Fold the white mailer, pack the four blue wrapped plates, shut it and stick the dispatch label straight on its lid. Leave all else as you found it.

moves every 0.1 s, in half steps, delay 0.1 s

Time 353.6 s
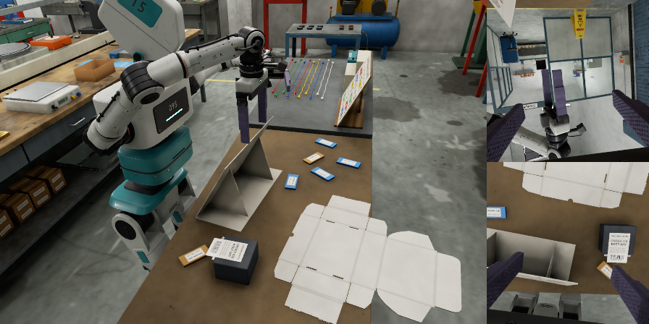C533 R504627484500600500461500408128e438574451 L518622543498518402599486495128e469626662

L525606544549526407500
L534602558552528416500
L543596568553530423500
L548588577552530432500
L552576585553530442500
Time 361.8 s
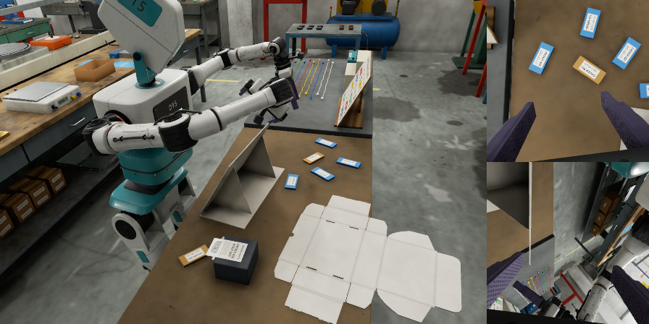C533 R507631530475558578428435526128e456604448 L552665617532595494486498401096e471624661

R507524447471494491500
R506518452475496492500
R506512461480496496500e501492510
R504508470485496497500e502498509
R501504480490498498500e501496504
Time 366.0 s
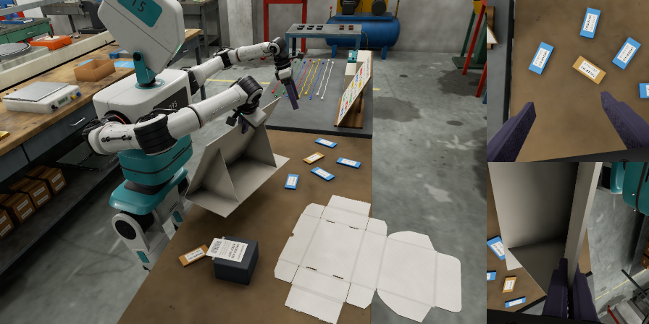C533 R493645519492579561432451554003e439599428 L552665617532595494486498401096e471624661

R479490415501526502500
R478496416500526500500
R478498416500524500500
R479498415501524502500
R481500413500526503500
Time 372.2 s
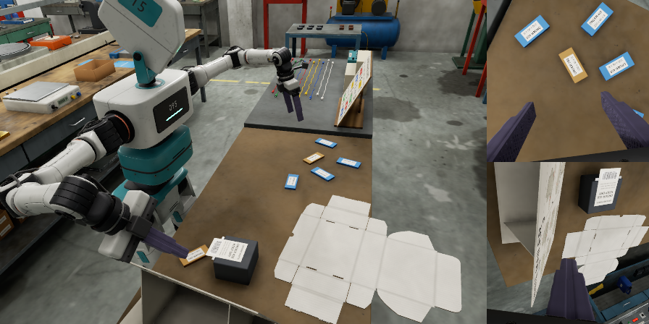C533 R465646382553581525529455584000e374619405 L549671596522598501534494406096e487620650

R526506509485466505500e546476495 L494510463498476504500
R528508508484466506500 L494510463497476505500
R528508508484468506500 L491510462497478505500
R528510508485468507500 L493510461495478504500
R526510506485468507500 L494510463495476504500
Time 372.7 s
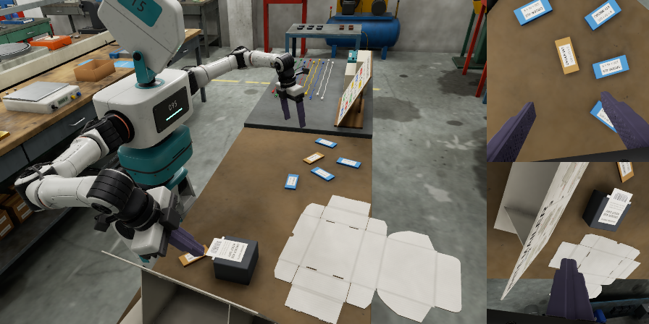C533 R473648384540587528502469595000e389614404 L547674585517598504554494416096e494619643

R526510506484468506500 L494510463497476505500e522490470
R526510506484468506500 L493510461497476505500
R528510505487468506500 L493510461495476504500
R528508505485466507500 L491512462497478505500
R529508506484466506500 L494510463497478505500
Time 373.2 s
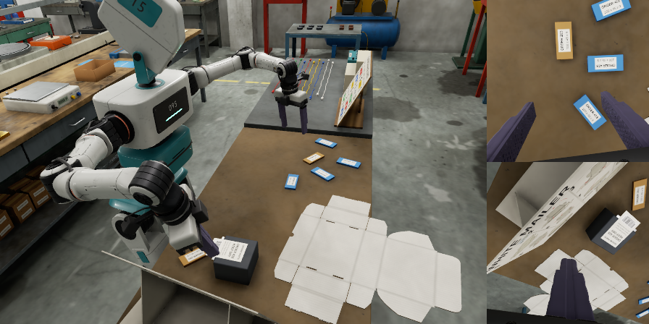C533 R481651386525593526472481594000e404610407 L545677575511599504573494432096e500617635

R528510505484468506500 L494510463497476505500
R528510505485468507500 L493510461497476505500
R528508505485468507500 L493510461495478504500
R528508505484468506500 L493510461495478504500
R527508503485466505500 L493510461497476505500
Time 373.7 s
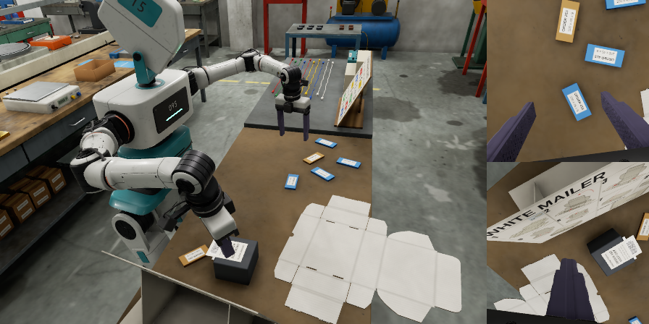C533 R488653388512598518444492583000e418608411 L544680564506600503587497450096e505618627

R528508502485466505500 L493510461497476505500
R530510504484468506500 L493510461498476504500
R528508505485470507500 L493508464497478503500
R517504501491482505500 L496506480497488503500
R506502500497494500500
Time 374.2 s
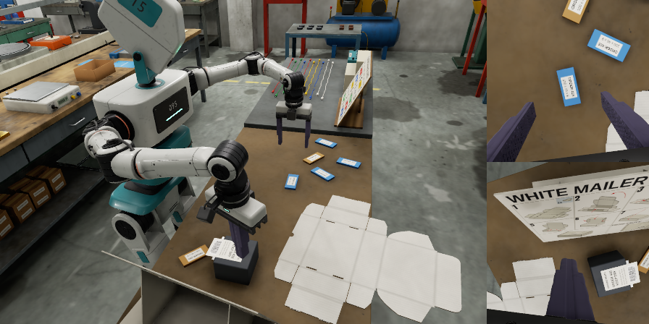C533 R496656389503600507422498563000e429606418 L542682554501600501595500470096e508619620

R499500498 L499500498
hold
R503500500498498501500 L502500499500498500500
R514502501493486504500 L501502492500494500500
R525506502488474505500 L498504486498492501500
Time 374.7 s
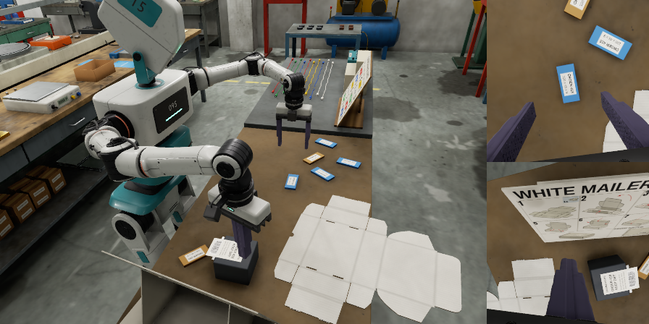C533 R497656389503600505420499560000e431606419 L542683553500600501596500472096e508619619

R532508504484468503500 L499504490498494501500
R534508503480468499500
R534508503480468496500
R534506503483468496500
R537508503483468496500
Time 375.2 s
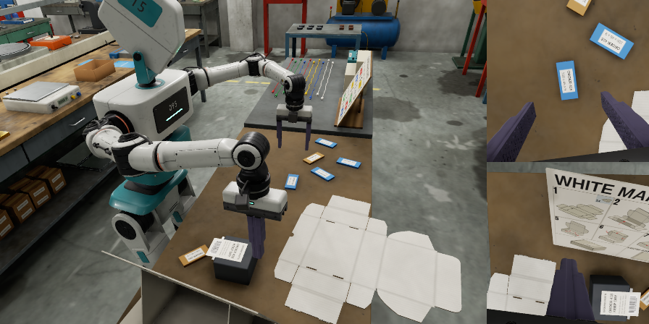C533 R505658389503599490406507533000e434606421 L542683551500600500597500475096e509619618

R537508503482468497500 L500500500
R537506503482468497500e500496503
R538506504482468494500e499494498
R538506504482468494500
R535506504483468496500
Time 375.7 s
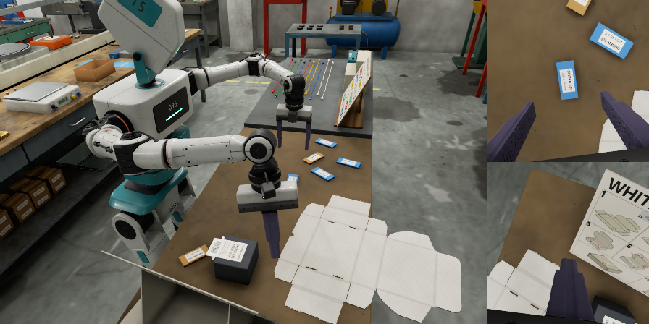C533 R516660391513596475401513501000e434606421 L542683551500600500597500475096e509619619

R535506504483468496500
R538506504483468496500
R538506504482468497500
R538506507480468496500
R536506506482468494500
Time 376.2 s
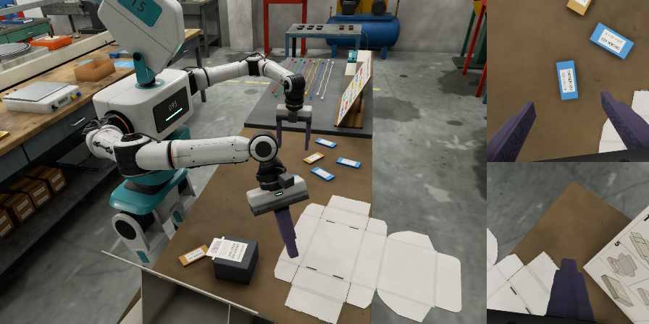C533 R526662392525590465406514468000e434607421 L542683551500600500597500475096e509619619

R538506504483468496500
R538506504483468496500
R538506507483468496500
R536506506482468497500
R538508507480468496500
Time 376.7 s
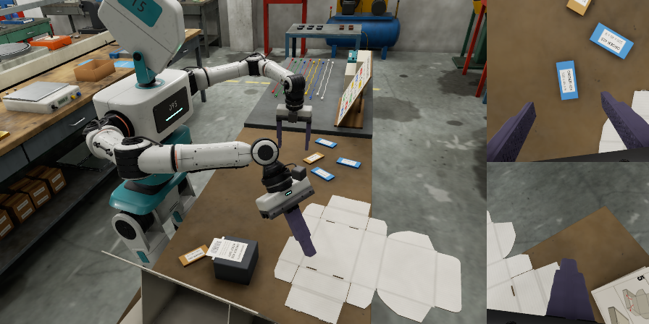C533 R537663394540582460421509439000e434609420 L542683551500600500597500475096e509619619

R536510508482468494500
R536512508483470496500
R549524511487476498500
R563538515493486498500 L500500500
R571554515496494498500
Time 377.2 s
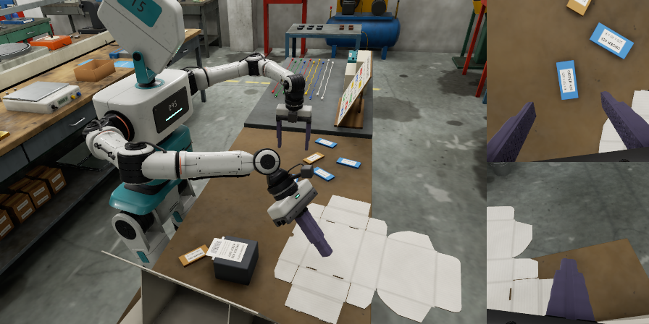C533 R549668397553575461441501420000e439614423 L541683551500600500597500475096e509619619

R572560517
R560552514
R543538510
R522520505
hold
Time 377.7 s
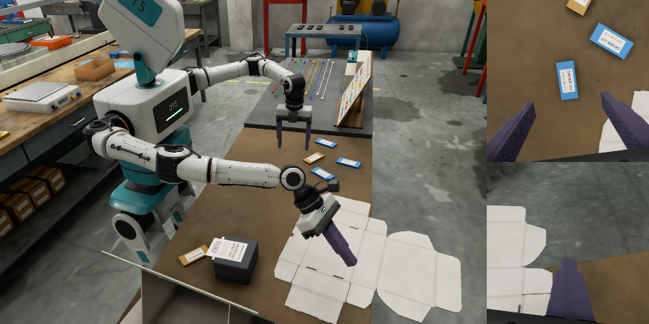C533 R564681400554575461442500419000e454625439 L542683551500600500597500475096e509619618

hold
hold
R500504500 L500504500
R500514500e499512498 L500514500e500506497
R500530500e499528498 L500528500e500524497
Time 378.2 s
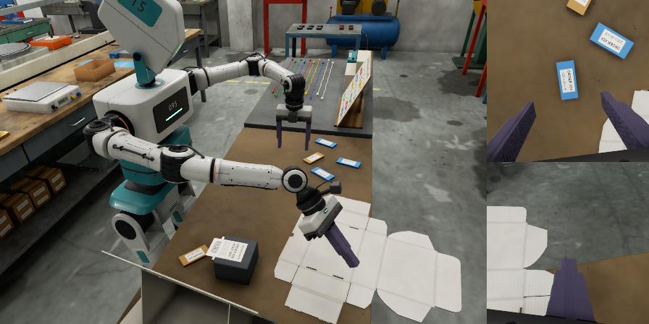C533 R564682400555574461442500419000e454626438 L542684551500600500597500475096e509619618

R500542500e499538498 L500542500e500540500
R500550500e500544500 L500552500e500544500
R500548500e500546500 L500550500e500544500
R500544500e500544500 L500544500e500544500
R500542500e500542500 L500542500e500544500
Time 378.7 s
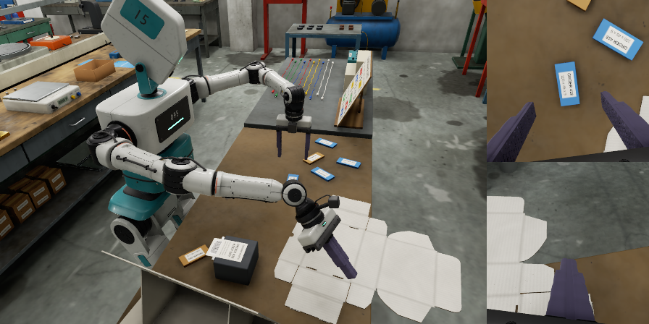C533 R564695400555574461442500419000e454638438 L542696551500600500597500475096e509631618

R500542500e500542500 L500540500e500542500
R500542500e500542500 L500540500e500542500
R500540500e499542498 L500542500e500542500
R500536500e499540498 L500538500e500540500
R500528500e499532498 L500528500e500534500
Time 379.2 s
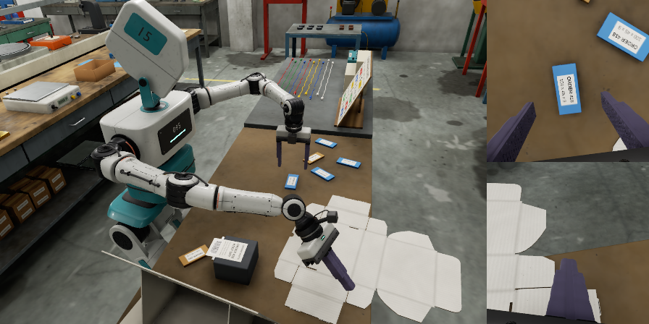C533 R564706400555574461442500419000e454650438 L542708551500600500597500475096e509643618

R500514500e499518498 Le500518497
hold
hold
hold
hold
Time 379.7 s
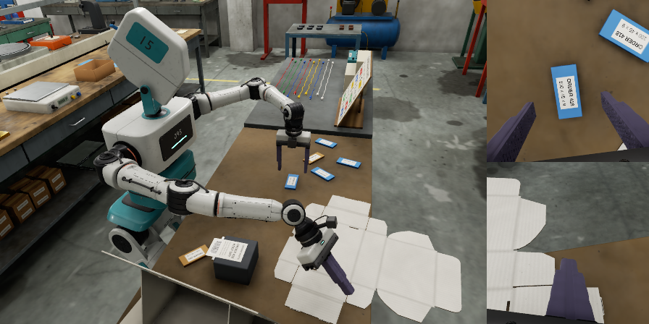C533 R564709400555574461442500419000e454652438 L542710551500600500597500475096e509645618

L498524501500502500480
L496546501
L498554501
L500550500
L500542500
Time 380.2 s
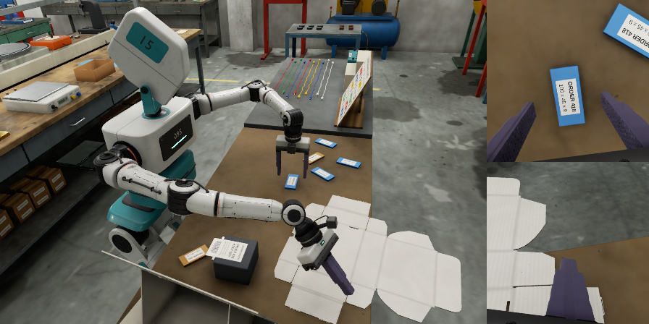C533 R564709400554574461442500419000e454652438 L541720551499600500597501474077e509650619

L500530500
L500518500
L500512500
hold
L500502500
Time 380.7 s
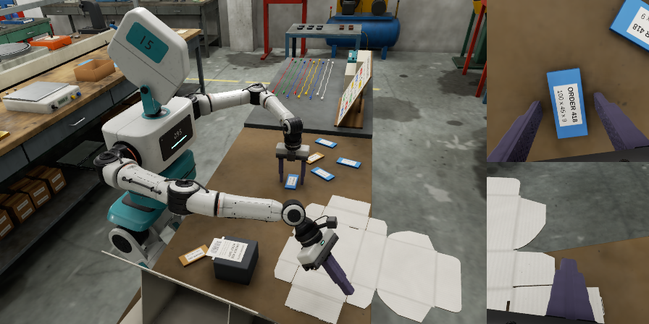C533 R564709400554574461442500419000e454652438 L541726551499600500597501474076e509652619

L500500500500500500460
L500500500500500500460
L500500500500500500460
L500500500500500500460
L500500500500500500476
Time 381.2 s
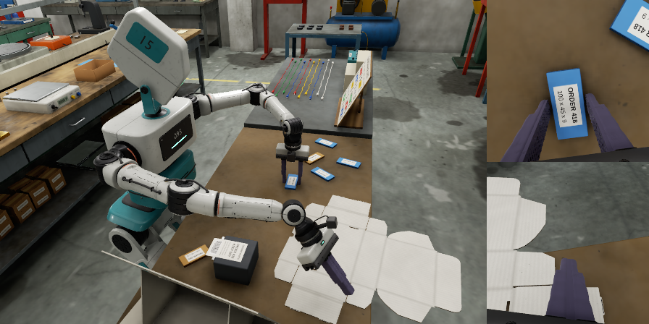C533 R564709400554574461442500419000e454652438 L541726551500600500597500474044e509652619

hold
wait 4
L498462507
L499428520
L499438548499502498500
L497472579500504500500
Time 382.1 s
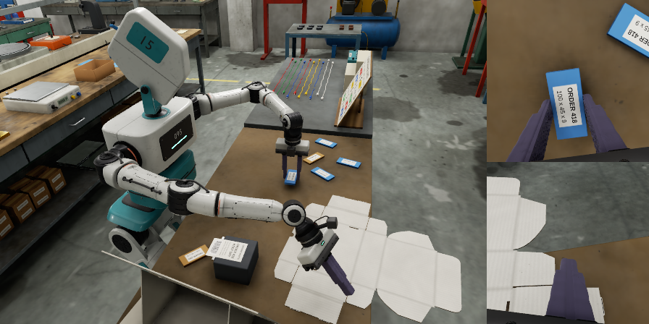C533 R564709400555574461442500419000e454652438 L541717555500600500597500474044e507648624

L496492593500514500500
L496498596501524502500
L494500595501528502500
L494500595501528502500
L496500596500528500500
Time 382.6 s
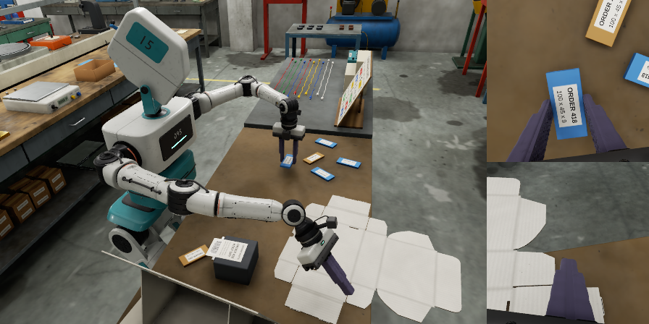C533 R564709400555574461442500419000e454652438 L539716581500600500590500456044e494650644

L497500595500528500500
L496500593501528502500
L494498595503530500500
L494498595502528499500
L496502593500524500500
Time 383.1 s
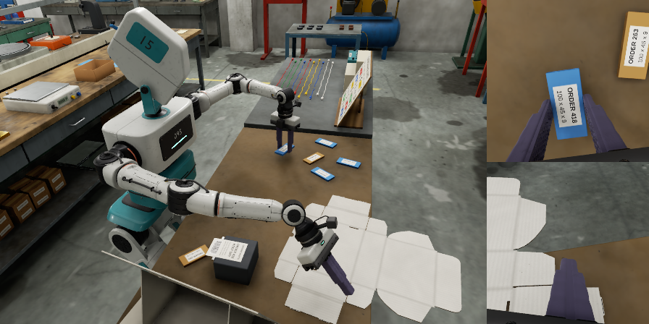C533 R564709400555574461442500419000e454652438 L538716607500600500574500433044e479652657

L497510592501514502500
L497520582
L496532551
L499538520
L500530503
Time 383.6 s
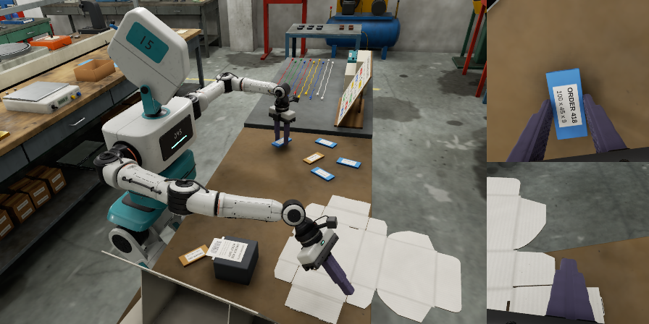C533 R564709400555574461442500419000e454652438 L537722627500600500568500427044e470653662

L500518500
L500508500
L502504499500500500519
hold
L499500498
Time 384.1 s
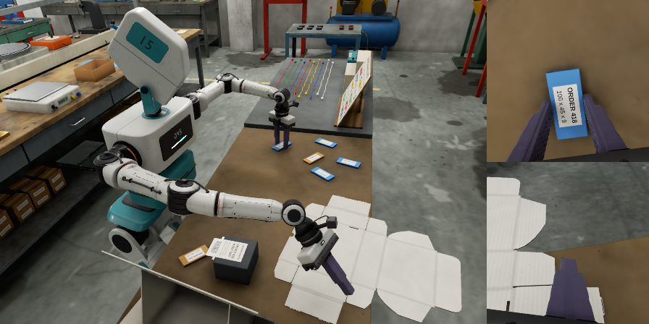C533 R564709400554574461442500419000e454652438 L537726627500600500568500427044e470653662

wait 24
Le498500501
Le498500501
Le498500501
Le500500500
L501500502e500500500
Le498500501
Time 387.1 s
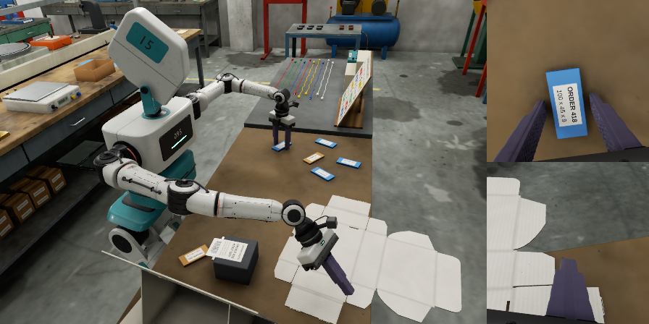C533 R564709400554574461442500419000e454652438 L537726627500600500568500427063e470653662

L500500500e505434493
Le508406488
Le498500501
L500488500e498498501
L500448500e498496501
L500412500e500494500
L499400498
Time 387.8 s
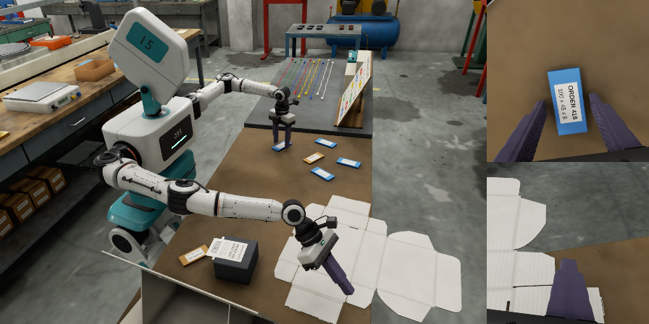C533 R564709400554574461442500419000e454652438 L537718627500600500568500427063e470653662

L500400500
L500400500
L500400500
L500400500
L500400500
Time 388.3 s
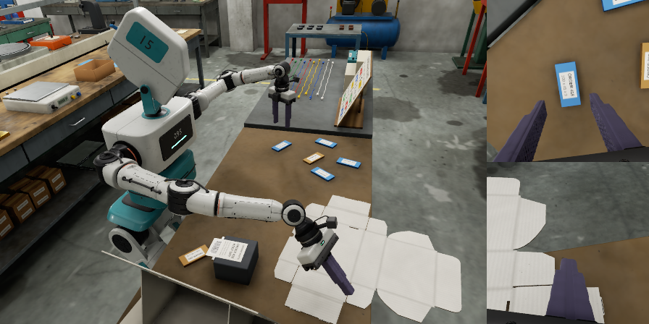C533 R564709400554574461442500419000e454652438 L537690627500600500568500427063e475650659

L500400500
L501384502
L500360506e489366475
L496338511e477350467
L493330519e469344458
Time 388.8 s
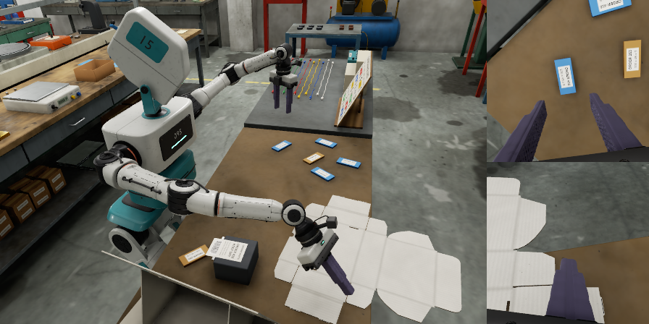C533 R564709400554574461442500419000e454652438 L538670625498600500566501425063e478632654

L492346518e467362452
L494406505e479416460
L503458500e446374425
L504480502e451400440
Le458408442
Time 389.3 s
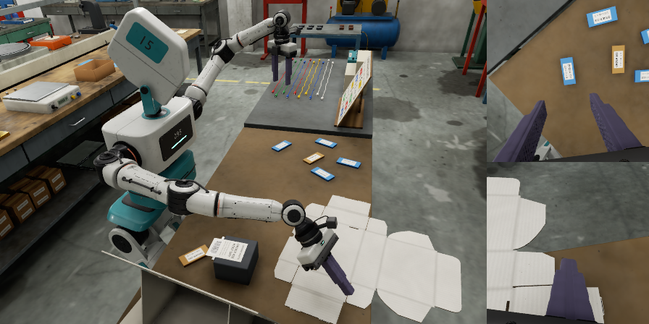C533 R564709400554574461442500419000e454652438 L536642627502600500568499427063e472611646

L506494500e459408440
Le459408440
Le459408440
Le459408440
Le459408440
Le504494489
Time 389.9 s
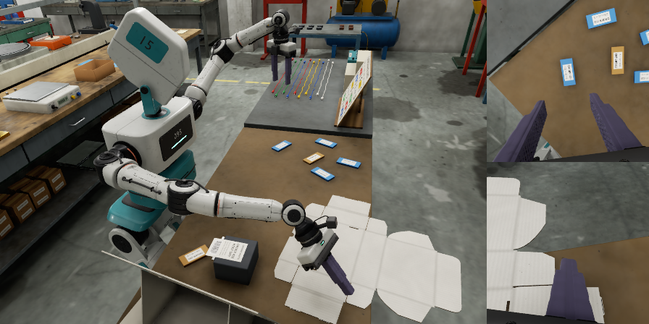C533 R564709400554574461442500419000e454652438 L536642627502600501568499427063e472611646

Le504488489
L497504497502500499500
L500502487502506496500
L510482460503520495500e508490475
L517468419505536493500
